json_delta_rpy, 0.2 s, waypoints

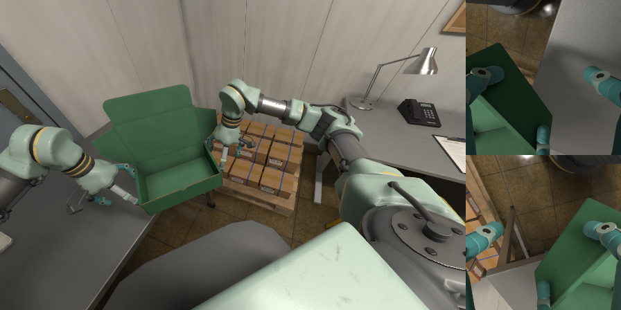R 488 -174 173, -1 21 -98, -3 98 21, 104, tips 0 -59 146, 52 30 147, -52 30 146. L 478 162 174, 0 -21 -98, -3 98 -21, 104, tips 0 60 147, 52 -30 147, -52 -30 147. Base. Camera 98 -33 647, 60 -28 -75, -42 -91 0

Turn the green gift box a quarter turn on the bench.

{"right": {"position": {"x": -1.2, "y": 9.4, "z": 0.3}, "rotation": {"roll": -0.3, "pitch": -0.3, "yaw": 0.0}, "grip": 0.80, "thumb": {"thumb_x": 0.0, "thumb_y": -0.2, "thumb_z": 0.0}, "index": {"index_x": -3.8, "index_y": 22.9, "index_z": -3.8}, "middle": {"middle_x": 4.0, "middle_y": 12.0, "middle_z": 0.0}}, "left": {"position": {"x": 0.0, "y": -9.4, "z": 0.2}, "rotation": {"roll": 0.0, "pitch": 0.0, "yaw": 0.4}, "grip": 0.81, "thumb": {"thumb_x": 0.0, "thumb_y": 0.1, "thumb_z": 0.0}, "index": {"index_x": -2.7, "index_y": -24.8, "index_z": -4.3}, "middle": {"middle_x": 5.8, "middle_y": -12.9, "middle_z": -0.4}}, "base": {"forward": -2.8, "left": 9.1, "turn_left": -1.4}}
